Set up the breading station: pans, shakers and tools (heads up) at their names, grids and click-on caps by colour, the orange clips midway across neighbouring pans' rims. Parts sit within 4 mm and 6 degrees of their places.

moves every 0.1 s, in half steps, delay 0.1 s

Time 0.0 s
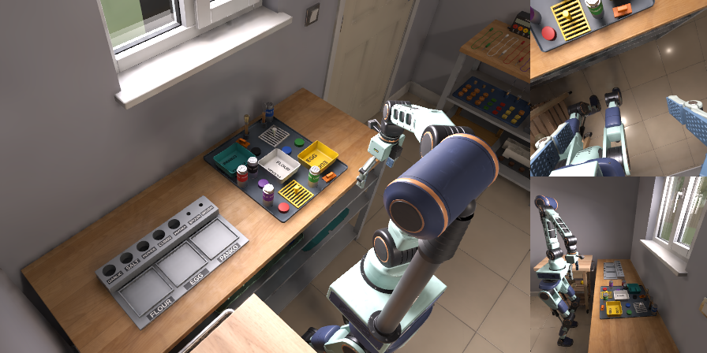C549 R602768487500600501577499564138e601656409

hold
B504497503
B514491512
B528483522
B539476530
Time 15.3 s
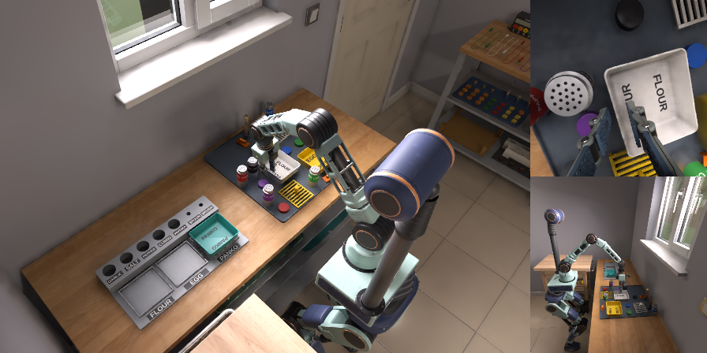C549 R515829543513598515568481571028e544705474

hold
hold
R500500500498500501472
hold
R500500500
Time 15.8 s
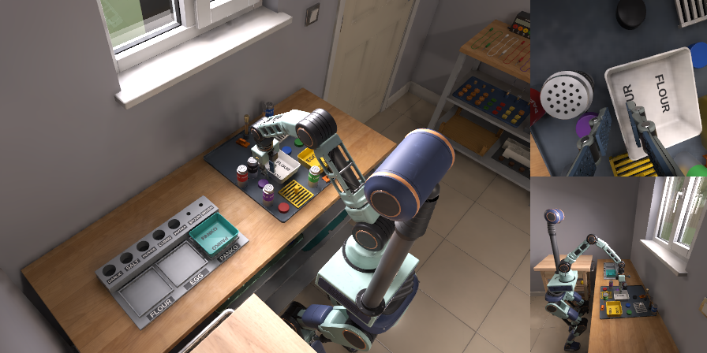C549 R515830543512598514568481571027e544706475

hold
hold
hold
hold
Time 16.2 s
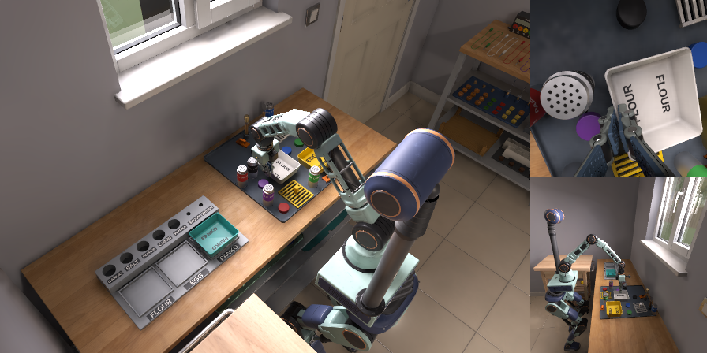C549 R515830543512598514568482571002e544706475

hold
R500484500
R500464500
R502436499
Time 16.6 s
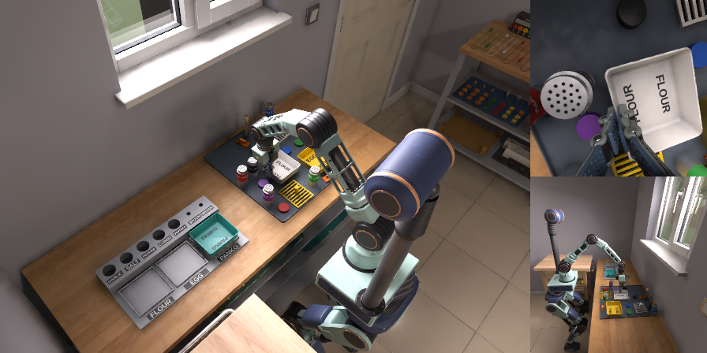C549 R515829543512598514568482571002e544706475

R500416497
R494402489
R487402477500498497500
R469418453500492497500
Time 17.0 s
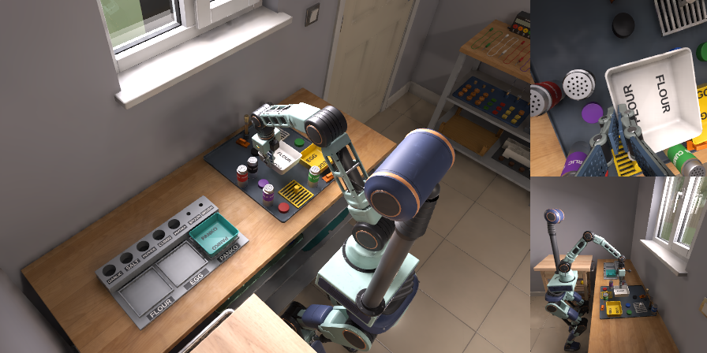C549 R514813542512598514568482571002e550699469

R454446429500486500500
R443472415500478500500
R441492409499472498500
R438504409499468498500
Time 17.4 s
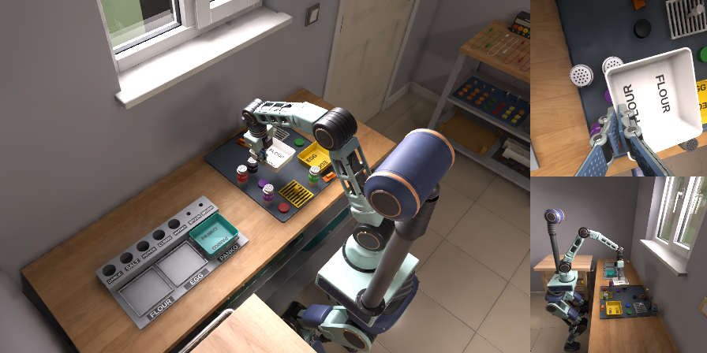C549 R505799528510598516560481578002e553693459

R438508409500468500500
R441508409500468500500
R440508407500468500500
R437508407500466500500
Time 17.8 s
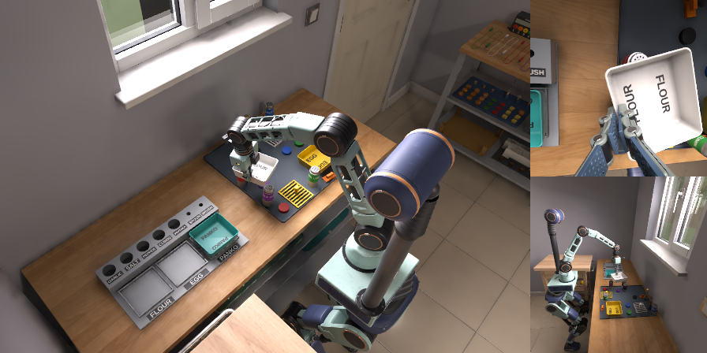C549 R492801508507598518540481590002e552691452

R438508406500466500500
R441508409500468500500
R438508409498468501500
R437506407498468501500
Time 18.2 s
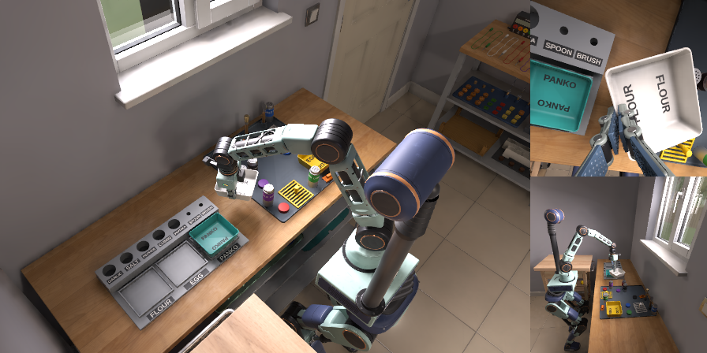C549 R479803487503598519516481597002e549692446

R439506410500468500500
R440508407500466500500
R437506404498466501500
R437506407498468501500e467522470
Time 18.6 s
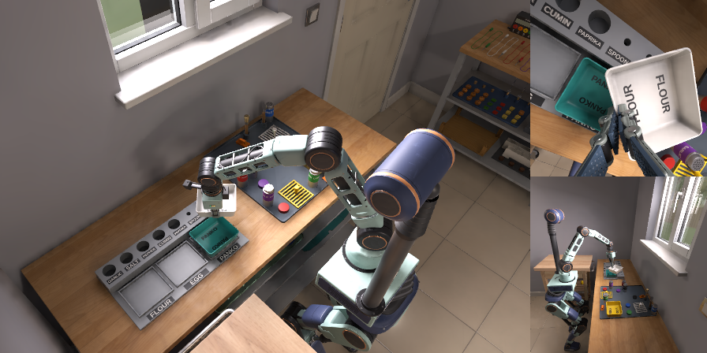C549 R465804467498598519492481598002e544694442

R438506409500468500500
R438508406500466500500
R441508409501468502500
R440508407498468501500
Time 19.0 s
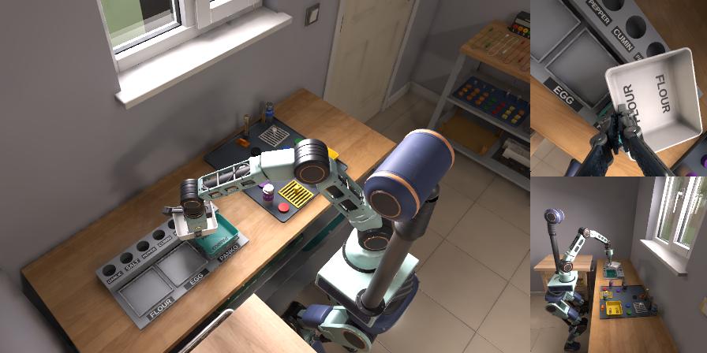C549 R453806449495598518471481594002e536700436

R437508407498466501500
R437510407498466501500
R437512404500468503500
R440516407500470503500
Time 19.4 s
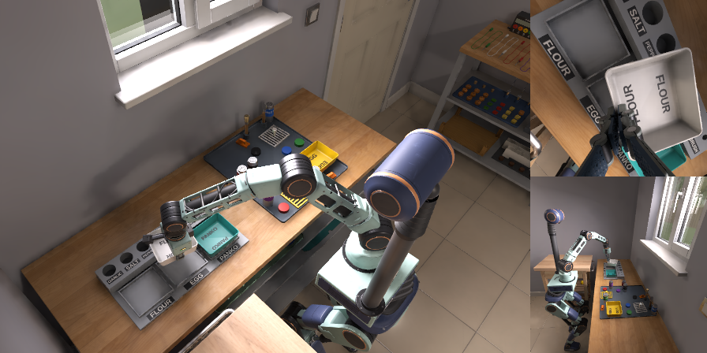C549 R440808429491598516448482584002e527709430

R441520409498474501500
R447528419498482501500
R457534435500490503500
R471534459
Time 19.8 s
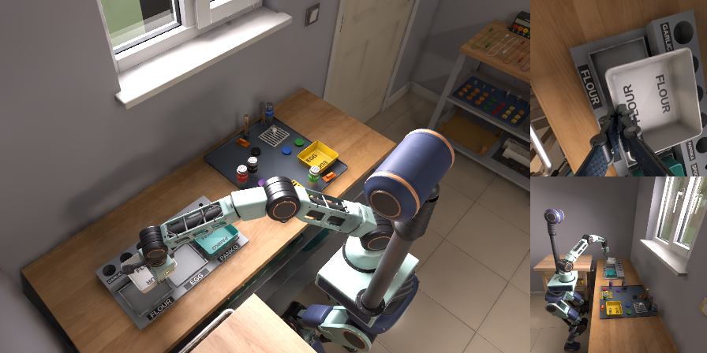C549 R426813407488598513432482571002e517723421

R486530483
R493518495
R499506498500500500500
hold
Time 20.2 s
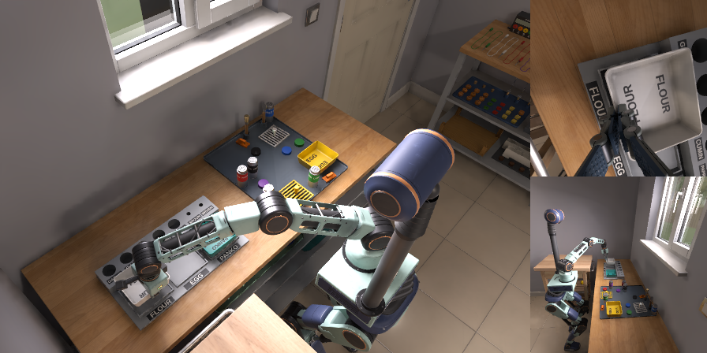C549 R422819401486598513431482570002e513731418

hold
R503508495
R505520491501498502500
R504532492
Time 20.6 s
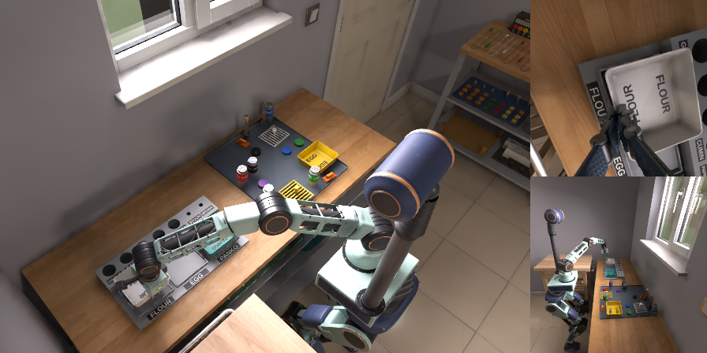C549 R422820401487598512431482570002e513731417

R499536496
R499536498
R500528500
R502514499
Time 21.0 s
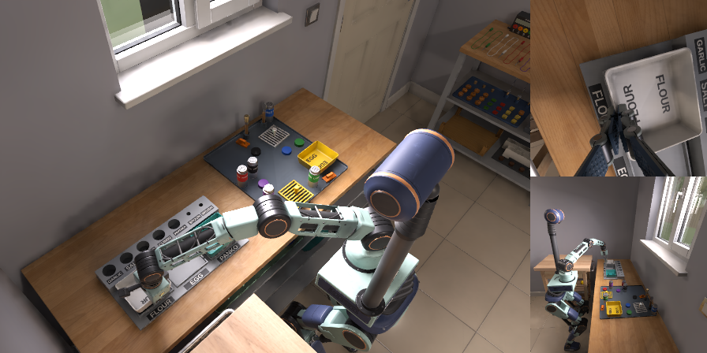C549 R422827399486598513430481569002e512733416

R500502500500500500512
hold
hold
hold
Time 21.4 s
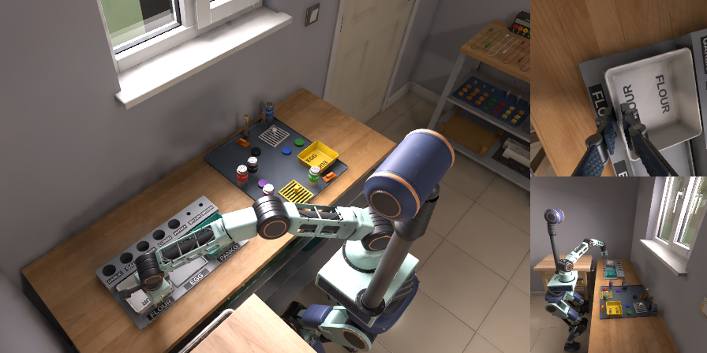C549 R422829399486598513430481569017e512734416

hold
hold
R503486497
R505468496
R509446498
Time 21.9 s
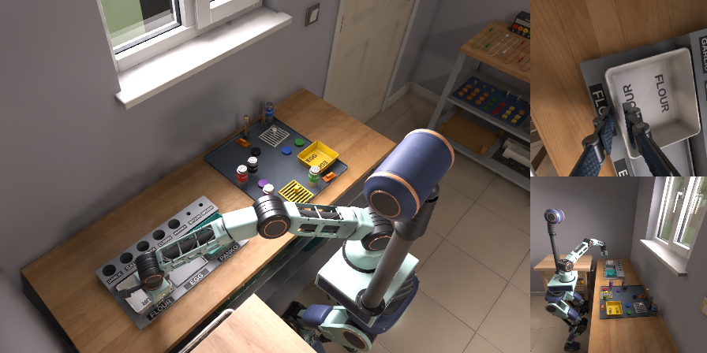C549 R422828399486598513430481569018e512733416

R517436504
R534438529
R556450555
R568464571
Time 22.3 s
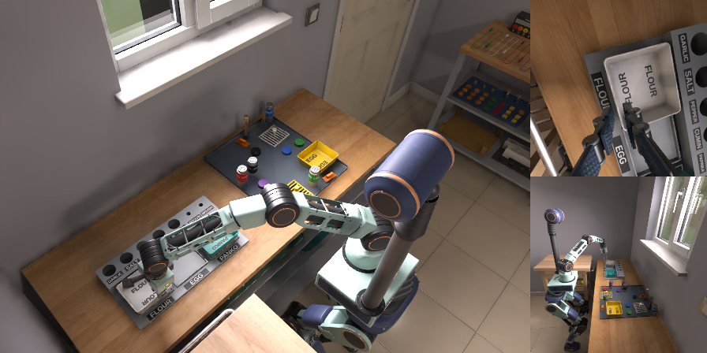C549 R428814403486598513430481569018e517723419

R573474577
R575484578
R577490579
R577494579
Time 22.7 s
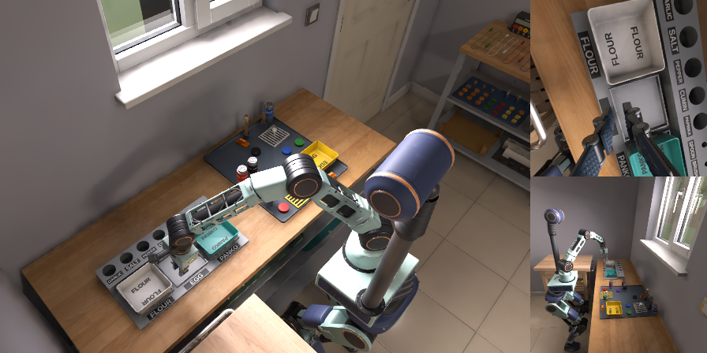C549 R444809420485598513430481569018e531705428

R576494577
R577496579
R576498577
R576498577
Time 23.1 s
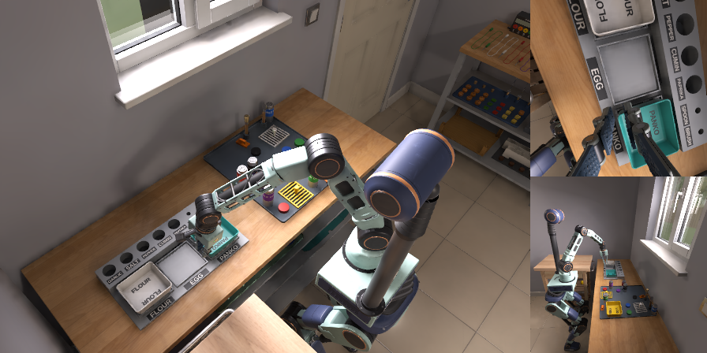C549 R461808437485598513430481569018e544694436

R577498579
R577498579
R577498579
R576498577
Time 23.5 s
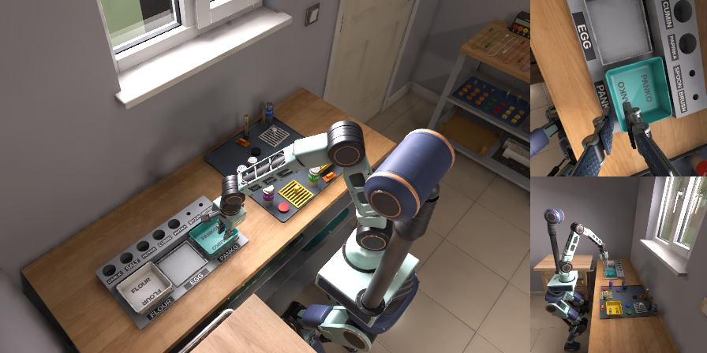C549 R477807454485598513430481569018e557687441

R576498577
R576498577
R577498579
R573496577
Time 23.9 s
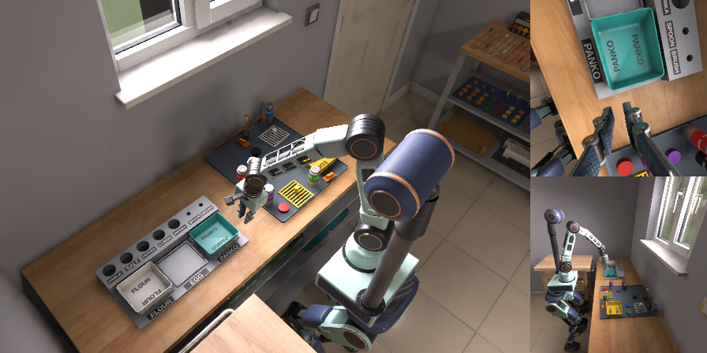C549 R494807471485598513430481569018e569683443

R573496577
R575498576
R576498577
R576496577
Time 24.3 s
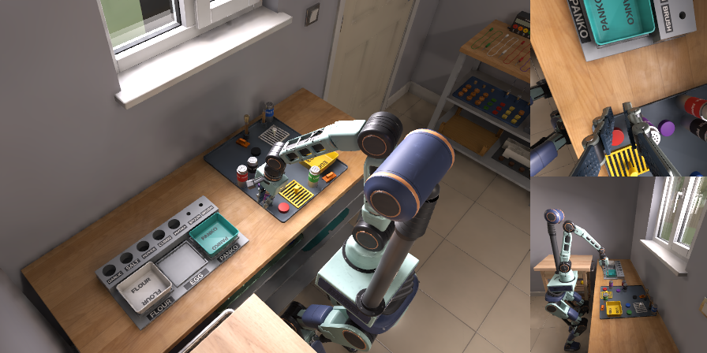C549 R511806488486598513430481569018e578681444

R575496576
R576496577500498500500
R575498576
R573498577
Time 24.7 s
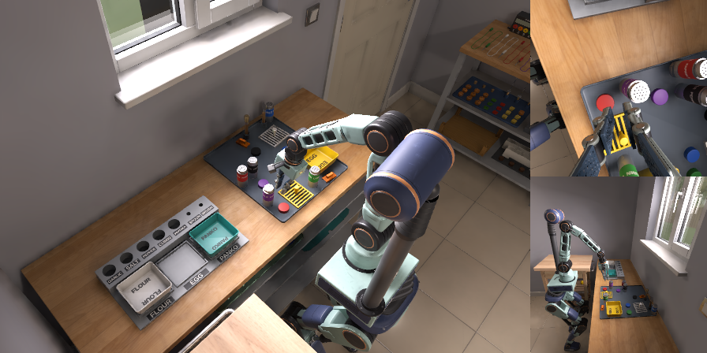C549 R527805505485598513430480569018e583680445

R575496578
R575496578
R575496578
R575498576
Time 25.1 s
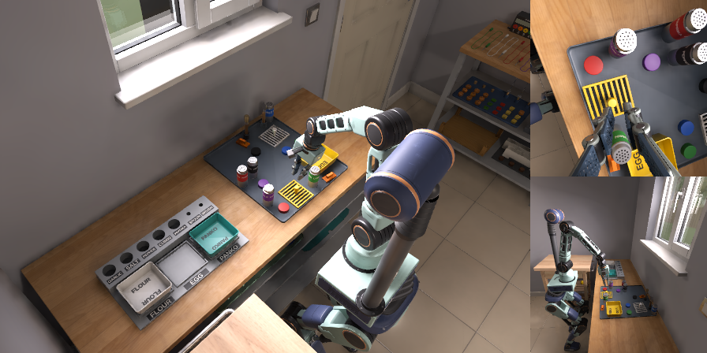C549 R544804522485598513430481568018e584681449

R573500577
R575504578
R575508578
R575516576
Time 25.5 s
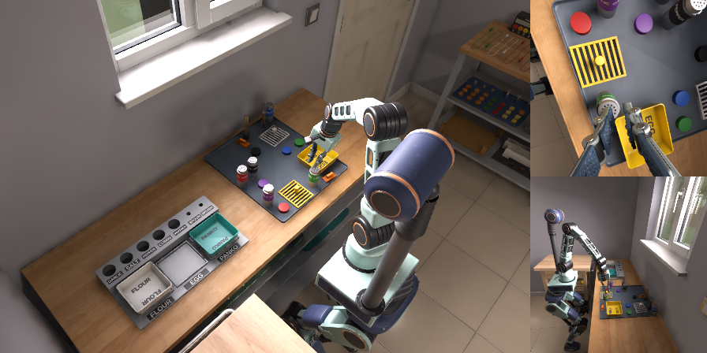C549 R561805539486598513430481568018e584683459

R571524574503500500500
R558538561
R545546548
R526542528
